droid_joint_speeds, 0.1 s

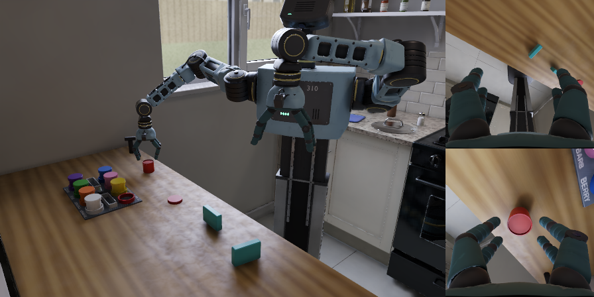R joints 68 132 -112 90 108 -53 10, 50 -672 77, 0 0 -100, 48 -88 0, 60, tips 19 -38 131, 19 38 131, -19 39 131, -19 -38 130. L joints 118 13 -97 73 -64 98 -30, 486 18 378, 0 0 -100, 0 -100 0, 112, tips 19 66 131, 19 -66 131, -19 -66 131, -19 66 131. Torso joints 814. Base. Camera 1255 165 648, -87 -34 -35, -36 93 0

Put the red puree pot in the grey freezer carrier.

[0.09, -0.11, -0.18, -0.10, 0.00, 0.12, -0.02, 0.48, -0.001, 0.032, 0.008, 0.000, -0.027, 0.000, 0.000, -0.031, 0.000, 0.000, 0.024, 0.000, 0.00, -0.01, 0.00, -0.01, 0.00, 0.00, 0.00, 0.00, 0.000, 0.000, 0.000, 0.000, 0.000, 0.000, 0.000, 0.000, 0.000, 0.000, 0.000, 0.000, 0.000, 0.000, 0.000, 0.00]
